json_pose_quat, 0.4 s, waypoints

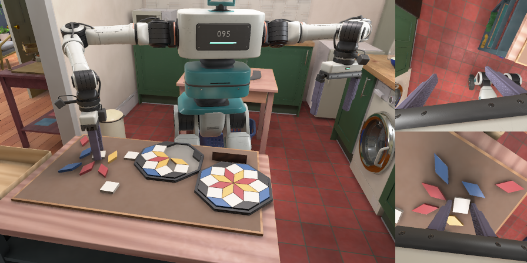R 353 -460 28, 0 0 -100, -100 -9 0, 50. L 350 360 166, 0 0 -100, 20 -98 0, 128. Base. Camera 1180 -199 545, -88 9 -48, 10 100 1
{"right": {"position": [0.353, -0.460, 0.028], "rotation": [0.001, -0.739, 0.674, 0.001], "gripper": 0.050}, "left": {"position": [0.350, 0.360, 0.166], "rotation": [0.002, 0.995, 0.100, 0.000], "gripper": 0.128}, "base": [0.000, 0.000, 0.000]}

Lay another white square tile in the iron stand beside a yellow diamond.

{"right": {"position": [0.353, -0.459, 0.027], "rotation": [0.001, -0.739, 0.674, -0.004], "gripper": 0.035}}
